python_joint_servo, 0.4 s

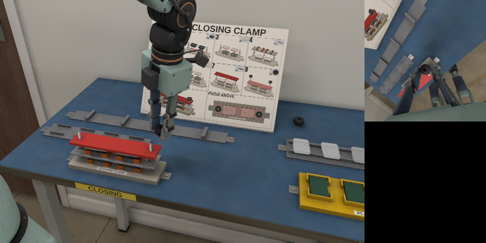R joints 52 19 45 118 -5 48 -172, 433 -40 129, 3 17 -98, -22 -96 -17, 31. Torso joints 319. Base. Camera -45 -455 549, 68 50 -54, 59 -81 0
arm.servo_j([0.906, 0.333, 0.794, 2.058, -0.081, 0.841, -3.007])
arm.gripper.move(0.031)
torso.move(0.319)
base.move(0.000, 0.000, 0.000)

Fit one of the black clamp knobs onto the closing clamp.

arm.servo_j([1.293, 0.658, 1.343, 2.042, -0.489, 1.034, -3.001])
arm.gripper.move(0.020)
